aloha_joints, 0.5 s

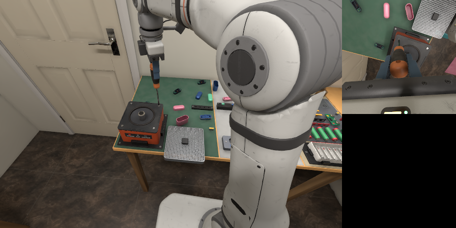R joints -35 14 84 0 83 -79, 473 284 267, 0 -1 -100, -91 -41 0, 31. Torso joints 352. Base. Head 8 48. Camera 1 161 580, 66 9 -74, 14 -99 0
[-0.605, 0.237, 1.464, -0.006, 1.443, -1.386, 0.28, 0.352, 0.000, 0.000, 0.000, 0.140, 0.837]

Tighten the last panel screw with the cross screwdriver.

[-0.600, 0.246, 1.460, -0.003, 1.439, -0.217, 0.20, 0.352, 0.000, 0.000, 0.000, 0.140, 0.838]
